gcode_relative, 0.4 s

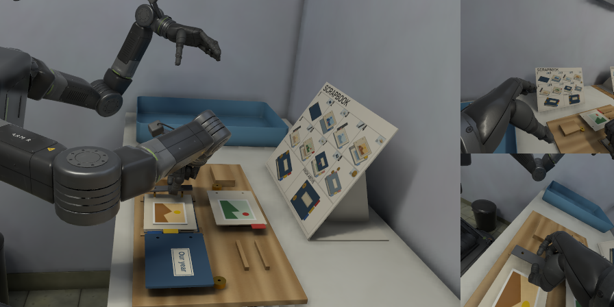R 467 -84 43, -24 3 -97, -2 100 4, 10, tips 18 29 107, 18 63 108, 6 45 64, -10 42 57, -22 42 52. L 548 282 292, 21 -72 -66, -96 -3 -28, 96, tips 15 12 123, 21 -106 124, 4 -106 125, -13 -107 122, -28 -104 102. Base. Camera 405 -1064 521, 18 92 -36, 98 -16 10

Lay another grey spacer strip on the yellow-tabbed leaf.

T1 G91 G1 X0.2 Y2.6 Z-5.1 A0.0 B0.9 C0.0 S0.0
